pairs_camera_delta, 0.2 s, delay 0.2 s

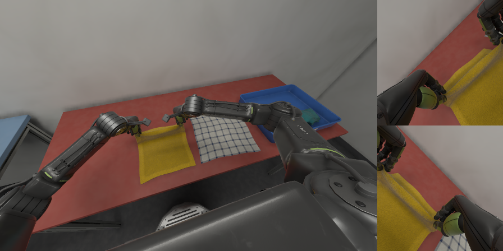R -45 -11 665, 0 62 78, -47 -69 55, 0, tips 16 37 125, 22 52 126, 4 51 126, -12 47 122, -28 49 109. L -246 38 628, -1 63 77, 14 77 -63, 0, tips 16 -38 125, 23 -53 126, 4 -52 127, -12 -47 122, -28 -49 110. Base. Camera 609, 0 -62 -78

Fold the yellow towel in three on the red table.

R: position x=+18 y=+23 z=-63 rotation rx=-0.4 ry=+0.2 rz=-0.2 thumb thumb_x=+1 thumb_y=+19 thumb_z=-7 index index_x=-2 index_y=-13 index_z=-5 middle middle_x=+0 middle_y=-5 middle_z=-3 ring ring_x=+0 ring_y=+0 ring_z=+0 little little_x=+0 little_y=+1 little_z=+0 | L: position x=+19 y=+22 z=-63 rotation rx=-0.4 ry=+0.1 rz=+0.0 thumb thumb_x=+1 thumb_y=-21 thumb_z=-8 index index_x=-3 index_y=+13 index_z=-5 middle middle_x=+0 middle_y=+7 middle_z=-3 ring ring_x=+0 ring_y=+0 ring_z=+0 little little_x=+0 little_y=-1 little_z=+0 | base forward=+0 left=+0 turn_left=+0.0
